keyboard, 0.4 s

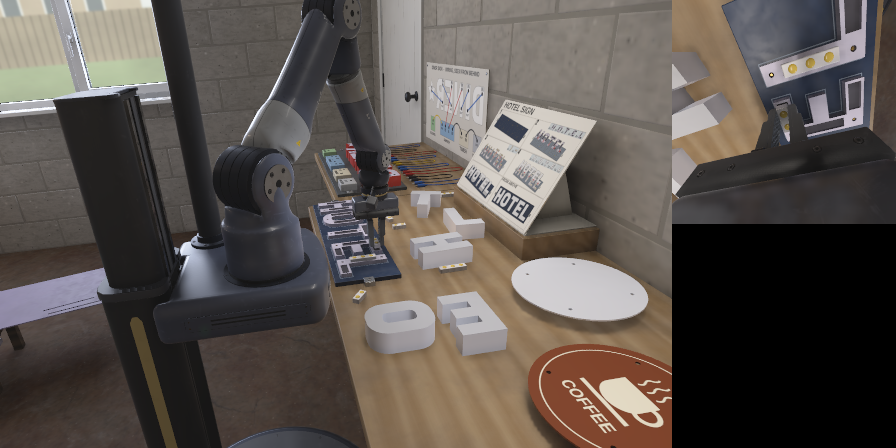R 70 496 1067, 0 100 0, -99 0 -14, 15. Base. Camera 540, -3 38 92, 100 7 0

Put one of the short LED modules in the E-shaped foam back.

> d1 f1 x7
